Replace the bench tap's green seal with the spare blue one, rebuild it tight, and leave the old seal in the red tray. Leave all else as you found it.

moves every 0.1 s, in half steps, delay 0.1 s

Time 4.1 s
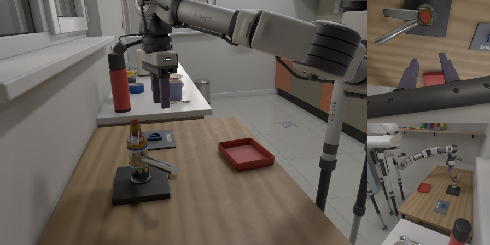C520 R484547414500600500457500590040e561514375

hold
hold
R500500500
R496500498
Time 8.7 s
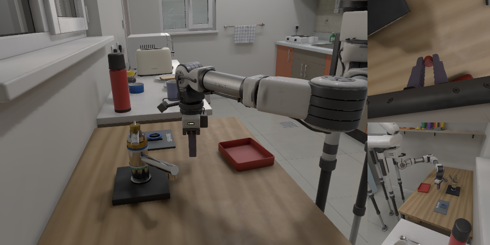C520 R504593433500600499508501600016e564537366

R502528501
R500512500
hold
R498500499
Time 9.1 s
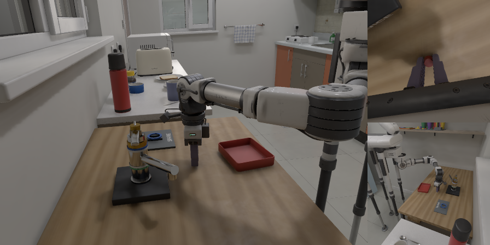C520 R505600434501600500509500600016e564540366

hold
R500500500500500500523
hold
hold
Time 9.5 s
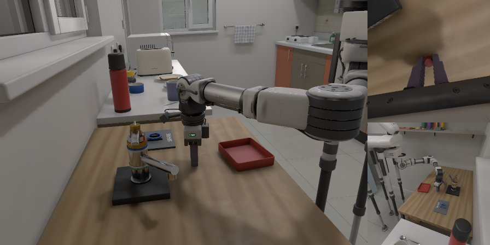C520 R504600434501600500509500600016e564540366

hold
hold
hold
R500496500
R498480499
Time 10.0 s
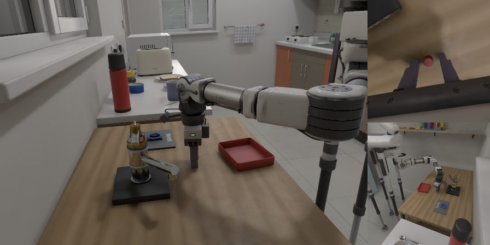C520 R504600434501600500509500600039e564540366

R495458497
R481434488499502502500
R463418476500504500500
R446412465
